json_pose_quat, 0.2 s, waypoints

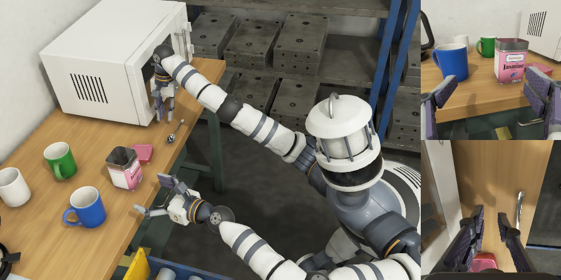R 407 -608 46, 14 -1 -99, -71 70 -11, 22. L 582 -270 74, 53 -84 -10, -84 -54 1, 100. Camera 693 487 920, -28 -69 -67, -89 44 -8
{"right": {"position": [0.407, -0.608, 0.046], "rotation": [0.060, -0.387, 0.920, -0.033], "gripper": 0.022}, "left": {"position": [0.582, -0.270, 0.074], "rotation": [0.324, 0.653, -0.355, 0.586], "gripper": 0.100}}

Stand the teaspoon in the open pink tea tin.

{"right": {"position": [0.399, -0.599, 0.045], "rotation": [0.049, -0.387, 0.921, -0.022]}}
